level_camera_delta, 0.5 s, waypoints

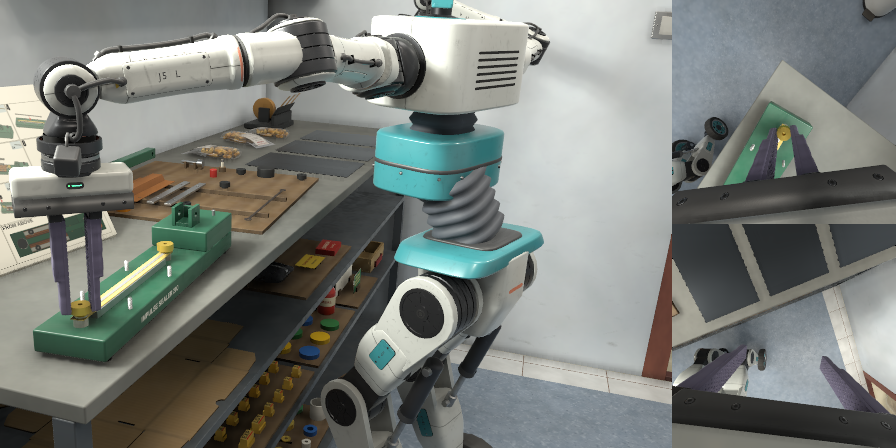R 236 230 1912, 0 100 0, 73 0 69, 128. L -294 360 771, 0 100 0, -89 0 -45, 22. Base. Camera 428, 2 30 95, 100 -5 0

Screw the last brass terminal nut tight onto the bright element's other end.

R500500501 L500499500500626501478 B500500500
